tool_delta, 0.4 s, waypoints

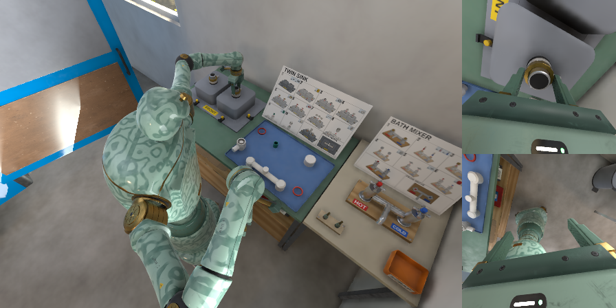R 21 686 236, 0 100 0, -10 0 -100, 110. L 8 920 1116, -1 100 1, 51 0 86, 57. Base. Camera 1067, -2 83 56, 100 3 0

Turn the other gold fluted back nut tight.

R500500500 L500500500499500604495 B500500500
